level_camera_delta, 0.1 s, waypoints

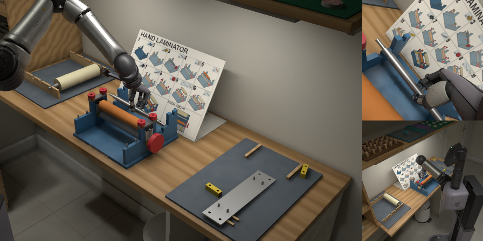R -137 822 1362, -14 98 -16, 63 21 75, 11, tips 13 26 104, 20 49 105, 5 49 105, -8 31 50. Base. Camera 1779, 1 54 84, 100 -2 0

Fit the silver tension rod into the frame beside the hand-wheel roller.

R499512500500500500489t501512496i499494498m501494498r500500500 B501500500
